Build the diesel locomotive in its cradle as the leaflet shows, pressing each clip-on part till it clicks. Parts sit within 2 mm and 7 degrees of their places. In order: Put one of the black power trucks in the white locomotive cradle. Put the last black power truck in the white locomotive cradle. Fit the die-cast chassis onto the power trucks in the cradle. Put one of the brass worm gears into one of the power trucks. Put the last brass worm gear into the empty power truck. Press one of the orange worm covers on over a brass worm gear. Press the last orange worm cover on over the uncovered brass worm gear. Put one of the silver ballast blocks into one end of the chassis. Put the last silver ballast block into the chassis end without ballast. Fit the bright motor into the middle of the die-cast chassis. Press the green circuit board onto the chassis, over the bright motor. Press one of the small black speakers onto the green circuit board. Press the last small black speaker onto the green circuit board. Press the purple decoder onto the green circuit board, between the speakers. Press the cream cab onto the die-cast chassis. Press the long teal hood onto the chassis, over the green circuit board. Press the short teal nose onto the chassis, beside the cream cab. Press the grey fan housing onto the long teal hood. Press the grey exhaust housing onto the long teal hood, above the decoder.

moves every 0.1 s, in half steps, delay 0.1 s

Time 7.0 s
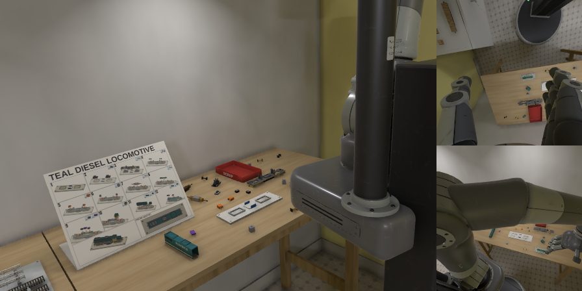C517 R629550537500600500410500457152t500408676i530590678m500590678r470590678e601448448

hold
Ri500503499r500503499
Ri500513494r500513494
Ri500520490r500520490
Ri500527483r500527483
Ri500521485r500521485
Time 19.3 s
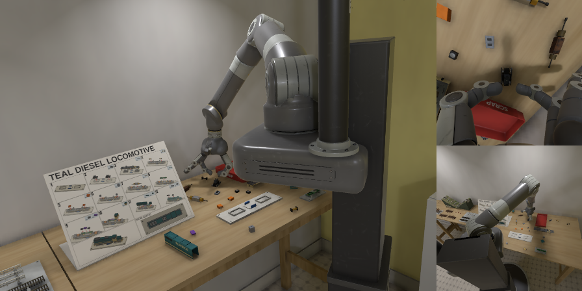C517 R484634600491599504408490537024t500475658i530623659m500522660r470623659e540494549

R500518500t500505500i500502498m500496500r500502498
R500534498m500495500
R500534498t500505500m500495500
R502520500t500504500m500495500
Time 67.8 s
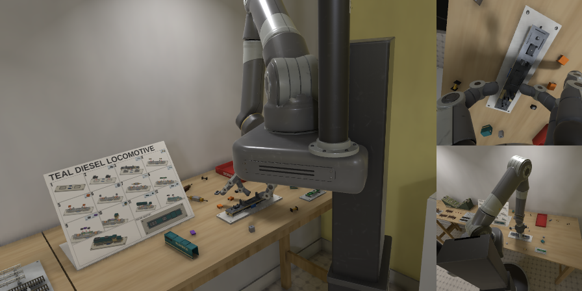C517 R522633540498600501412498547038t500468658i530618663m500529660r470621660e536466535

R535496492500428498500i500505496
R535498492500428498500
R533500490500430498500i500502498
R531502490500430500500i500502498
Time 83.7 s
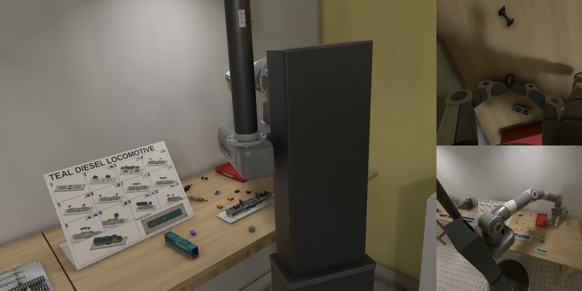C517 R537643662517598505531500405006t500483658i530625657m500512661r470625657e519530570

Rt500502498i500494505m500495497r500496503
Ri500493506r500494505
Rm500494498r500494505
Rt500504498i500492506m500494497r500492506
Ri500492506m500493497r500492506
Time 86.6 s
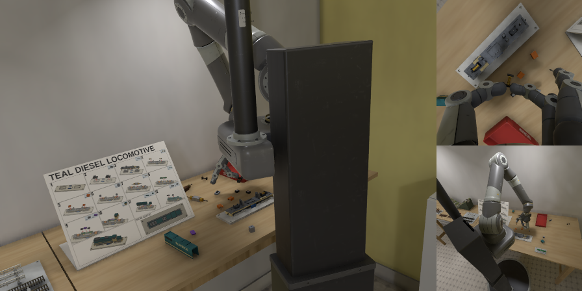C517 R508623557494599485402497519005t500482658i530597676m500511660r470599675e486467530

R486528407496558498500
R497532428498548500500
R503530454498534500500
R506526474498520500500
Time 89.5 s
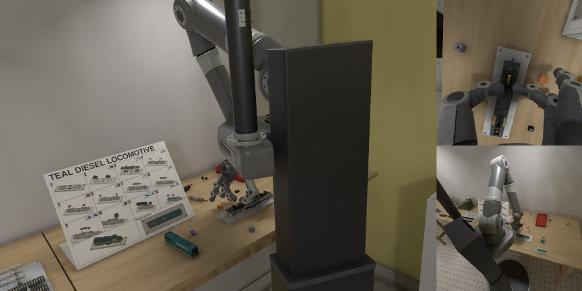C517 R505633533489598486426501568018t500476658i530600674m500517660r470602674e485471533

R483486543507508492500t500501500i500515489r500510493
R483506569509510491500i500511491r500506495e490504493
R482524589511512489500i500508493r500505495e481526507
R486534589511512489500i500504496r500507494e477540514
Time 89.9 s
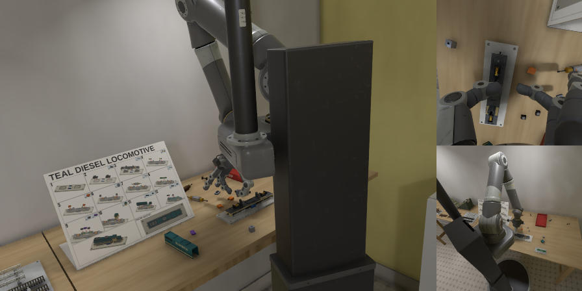C517 R502631542493599491431501572027t500474658i530620661m500524660r470617663e486467531

R489538579511510491500i500502498e475544514
R490534555508508495500i500502499e481538513
R494524534506506496500r500501499e487528509
R497512516e494512504
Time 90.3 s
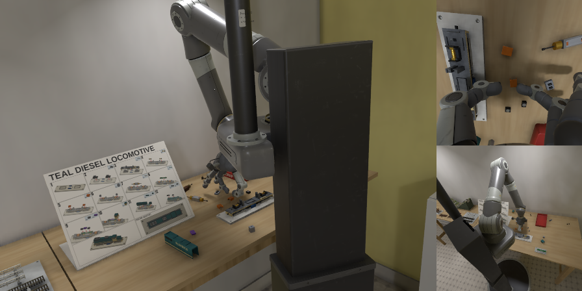C517 R500639559499600498437501577026t500474658i530625657m500524660r470624657e481476534

Re498502500
hold
hold
R500510502t500504500m500495500
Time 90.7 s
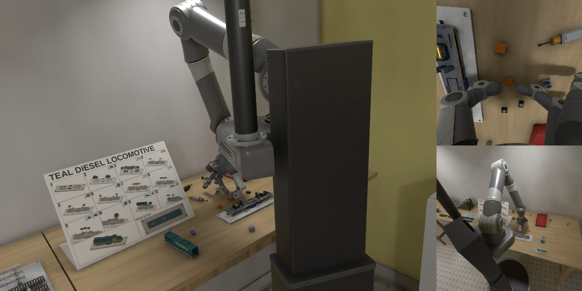C517 R499640561500600500438501578026t500474658i530625657m500524660r470624657e480478534

R500518502t500505500
R500516500m500495500
R500510500t500504500m500495500
Rt500503500m500495500
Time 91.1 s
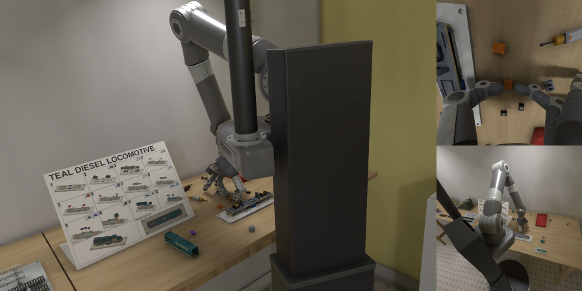C517 R499643561500600500438501578018t500478658i530625657m500519660r470625657e480480536

Rt500503500m500495500
Rt500504500m500495500
Rt500504500m500495500
Rt500501499i500499501m500497498r500499501
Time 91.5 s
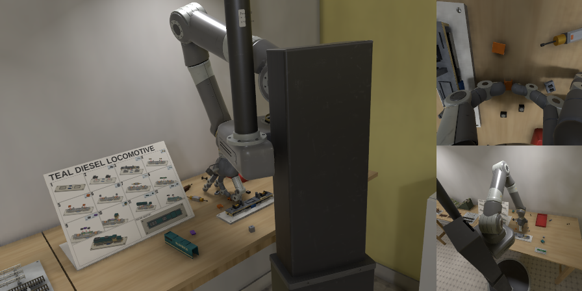C517 R499644561500600500438500578010t500481659i530625657m500514661r470625657e480481536

R500502500t500502497i500496503m500495496r500495504
Ri500495505r500494505
Rt500504498i500495504m500494498r500493506
Ri500493506m500494498r500492506
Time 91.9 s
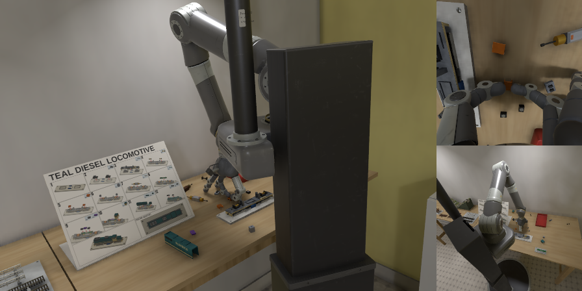C517 R499644561500600500438500578009t500481658i530621660m500513660r470620660e480481536

Rt500505498i500493506m500493497
R500498500i500494505r500495504
R500486500t500506497i500497502m500492496r500493504
R502468498
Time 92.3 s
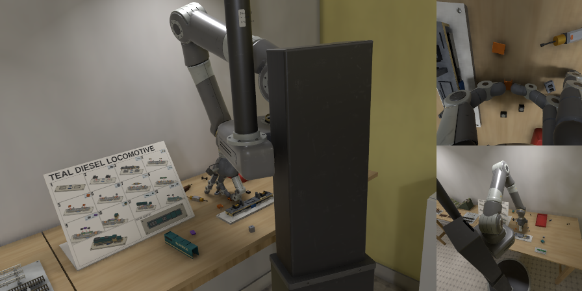C517 R499643561500600500438500578009t500481658i530614666m500513660r470613666e480481536

R508442497500500502500t500507497i500498501m500490496r500495503
R518424495i500499500m500489495r500492504
R539422489496500504500r500492505
R559430480493500508500t500507496i500502499r500492504
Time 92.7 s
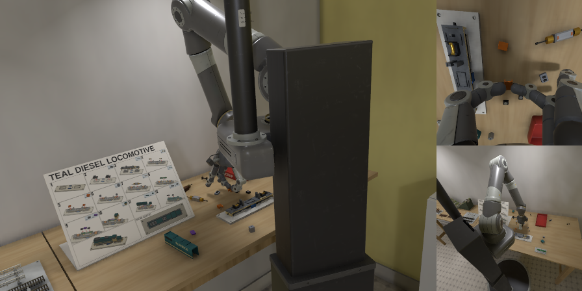C517 R501632561499600500437500578008t500481658i530607671m500513661r470605671e484470531

R584446474491500509500r500494503
R598464471489502509500
R590490472489502509500
R572514477491500507500e543518549
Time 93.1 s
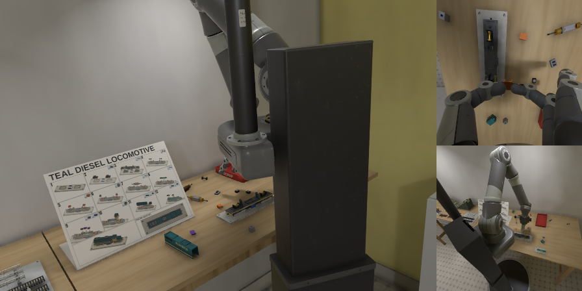C517 R518619555493600494438500578008t500481659i530607671m500513661r470597676e498459532

R547540485496500506500e524540556
R529556490e514554559
R514554495498500500500e507550547
R504540498e502538530
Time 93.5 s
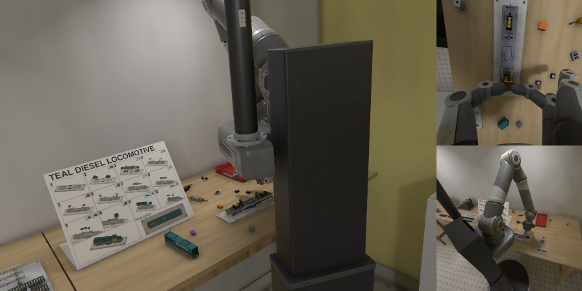C517 R529627551488599491438500578008t500481659i530608671m500513661r470596676e505466544

R500520500e499520514
R500506500
hold
hold
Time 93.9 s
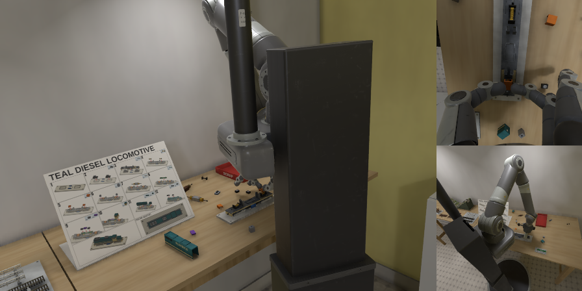C517 R529632551488599490438500578008t500481659i530608671m500513661r470596676e505471549

R500502500500502502500
R500506500
R504506502
R504502504
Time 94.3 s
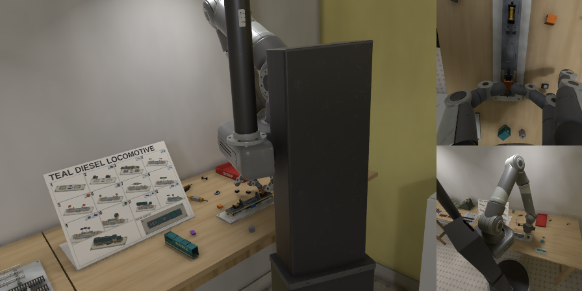C517 R530633551487599490438500579008t500481659i530608671m500513661r470596676e505472549

R502502502504500494500
R498504498511500487500
R496508496513500483500
R496510496511500485500
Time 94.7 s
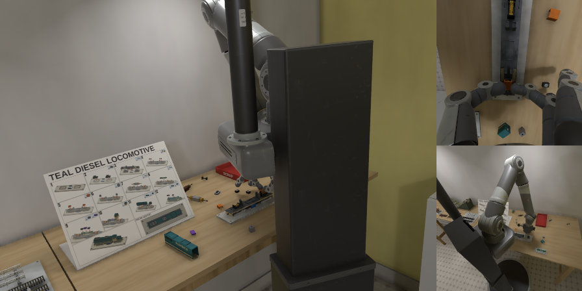C517 R530634552492599494438500579008t500481659i530608671m500513661r470596676e503472548

R498512498507500490500
R500512500
R500514500
R500518500
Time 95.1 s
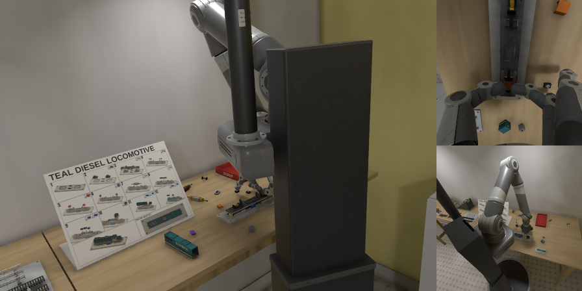C517 R530636551499600499439500579008t500481658i530608671m500513660r470596676e495474545

R500518500
hold
R500506502500500500500
R500500502
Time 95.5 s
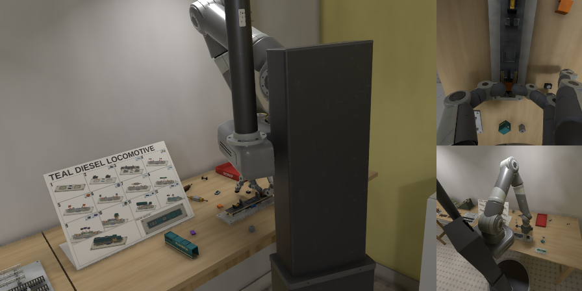C517 R530637551499600500439500579009t500481657i530608671m500514659r470596676e495475545

R500500500
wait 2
R500500500t500503498m500494497
R500498500t500499500i500501500m500499500
Rt500498500m500502500
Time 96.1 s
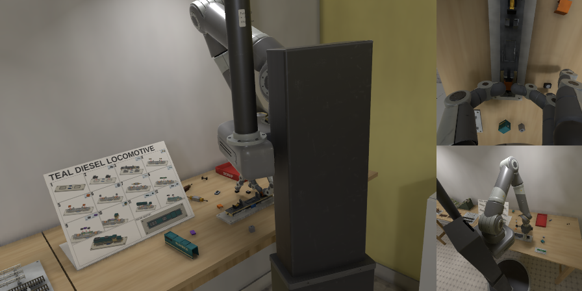C517 R530636551499600500438500579009t500481658i530608671m500513660r470596676e495475545

R500496500t500497500m500503500
R500494500t500496500i500500501m500505500
R500492500t500493500i500508495m500509500r500513493
R500484500500502500500t500495500i500511492m500508500r500517490e505484490
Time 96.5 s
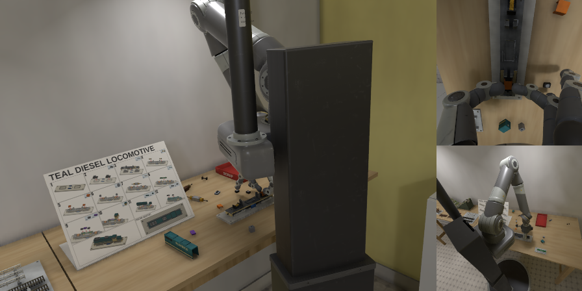C517 R530635551499600500439500579014t500479658i530608670m500516660r470596676e496474545

R496474500500506500500t500497500i500511491r500516490e511472485
R484476497500518500500i500509493r500515489
R472484496502534500500i500509493r500512491
R458490495504550502500i500509492
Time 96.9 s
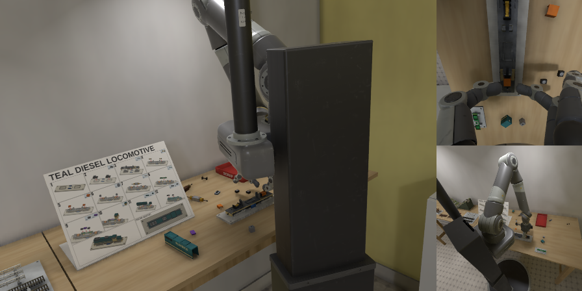C517 R528631551499600500444500583026t500474658i530617664m500523660r470615665e498468542

R444496494504564502500i500505495r500505496
R434502492504572500500i500502498e487490481
R426506491504576500500r500502498e472496474
R422508491506576500500e464502473
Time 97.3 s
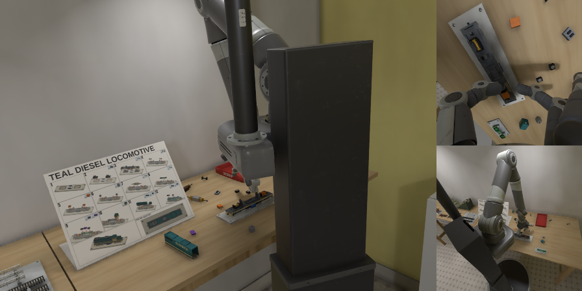C517 R517630550499600503488497599027t500474658i530624657m500524660r470623658e498464538

R422512491506576500500e460506473
R426516491504574498500e456514475
R430520491504572498500
R440522494504562498500
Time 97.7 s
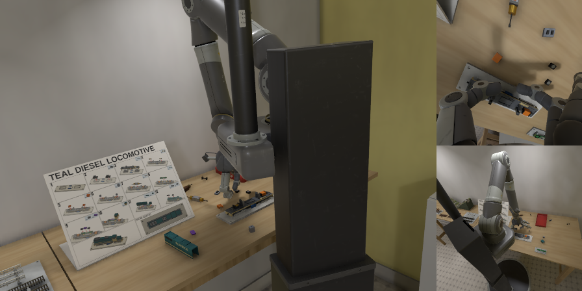C517 R500632548503600507545493589027t500474658i530625657m500524660r470624657e490465533

R456526495502550498500
R472528498502532498500
R486528499502518500500
R494516500
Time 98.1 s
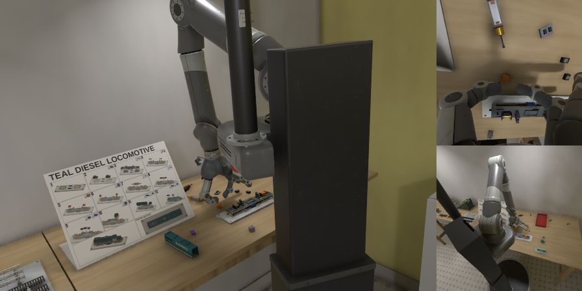C517 R490638547508599506576490564027t500474658i530625657m500524660r470624657e481471530

hold
hold
R502500500500500500500
R500502500t500504500m500495500
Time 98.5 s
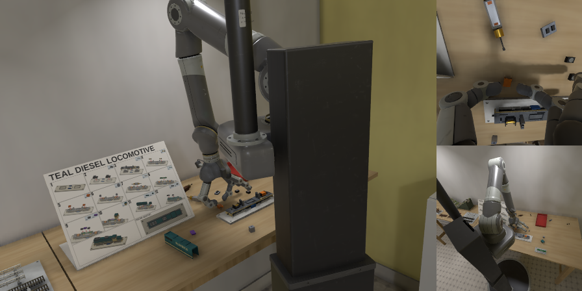C517 R489640547508599507578490562027t500474658i530625657m500524660r470624657e480473530

R500510500t500505500
R500516500t500505500m500495500
R500516500t500504500m500495500
R500512500500500500500t500503500m500495500
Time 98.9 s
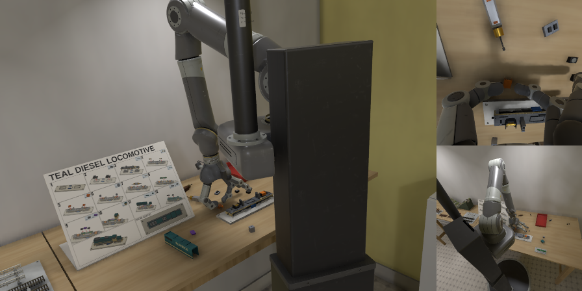C517 R489642546508599507578490562018t500478658i530625657m500519660r470624657e479475531

Rt500503500m500495500
Rt500504500m500495500
Rt500504500m500498500
Rt500501498i500499501m500496497r500499501
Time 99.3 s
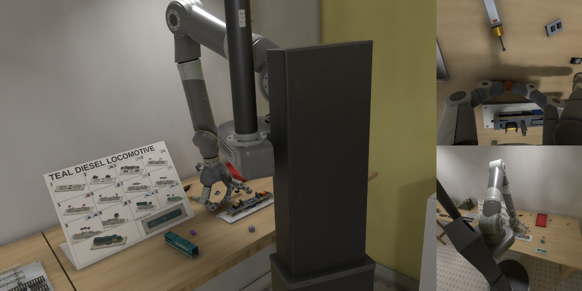C517 R489644546508599507578490562010t500481659i530625657m500514661r470624657e478477531

Rt500502497i500494505m500494496r500496503
Rt500501498i500493506r500495504
Rt500503499i500492506m500494498r500495505
Rt500504499i500492506m500494498r500495504
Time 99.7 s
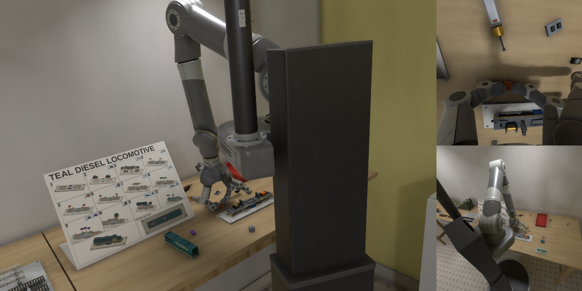C517 R489644546508599507578490562009t500481658i530620661m500513660r470621659e478477531

Rt500505498i500492506m500493497r500492506
Ri500492505m500492496r500492506
R500500500t500506497i500492505m500491495r500492505
R500488500500504498500i500492505m500490495r500492505
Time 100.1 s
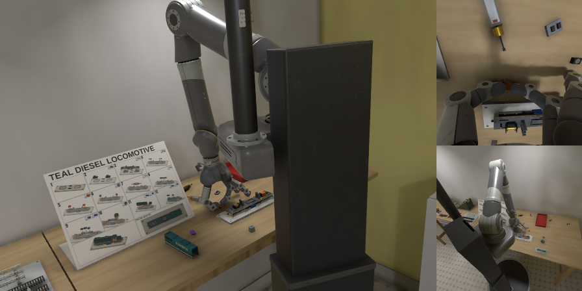C517 R489643546508599507578490562009t500481658i530611668m500513660r470614666e478477531

R502476502502510498500i500492505r500492505
R506464502504524496500t500507497i500492504r500492505
R510458501504540494500i500494503r500492505
R516460495506554494500i500495502r500493504
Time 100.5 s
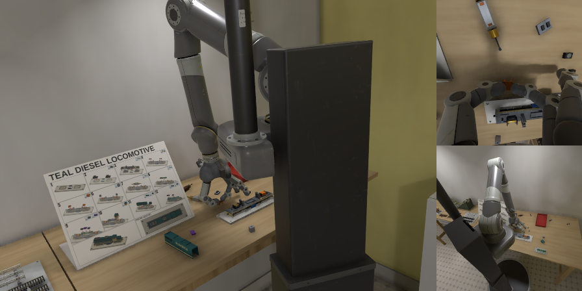C517 R490639547510599507583487554009t500481658i530601674m500513660r470604672e479472528

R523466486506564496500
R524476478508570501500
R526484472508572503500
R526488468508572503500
